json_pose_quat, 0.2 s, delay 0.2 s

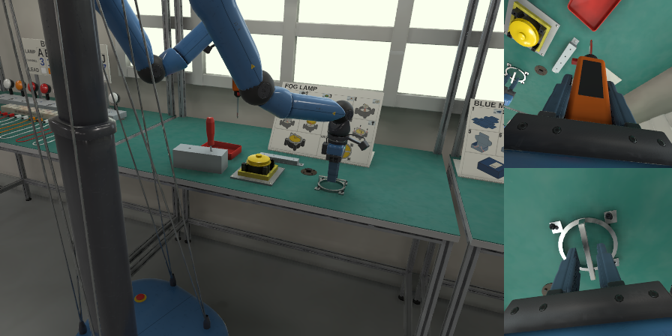R 506 -420 40, -1 1 -100, -95 -30 0, 28. L 529 23 310, 20 -19 -96, 71 70 1, 46. Base. Camera -590 -914 567, 73 56 -40, 62 -78 3
{"right": {"position": [0.506, -0.420, 0.040], "rotation": [0.002, -0.806, 0.592, 0.004], "gripper": 0.028}, "left": {"position": [0.529, 0.023, 0.310], "rotation": [0.128, 0.383, 0.913, -0.049], "gripper": 0.046}, "base": [0.000, 0.000, 0.000]}

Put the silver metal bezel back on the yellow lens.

{"right": {"gripper": 0.000}, "left": {"position": [0.528, 0.023, 0.311], "gripper": 0.037}}
